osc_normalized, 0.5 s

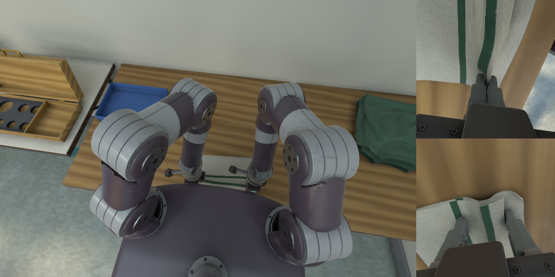R 255 -133 16, 1 0 -100, -100 2 -1, 58. L 234 99 36, 0 0 -100, -100 2 0, 6. Base. Head 8 62. Camera 6 9 880, 46 7 -88, 14 -99 0

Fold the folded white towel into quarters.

[-0.012, 0.080, 0.091, -0.003, 0.021, 0.001, -0.30, 0.001, -0.003, 0.002, 0.000, 0.000, 0.000, 0.90, 0.000, 0.000, 0.000, 0.000, 0.000]
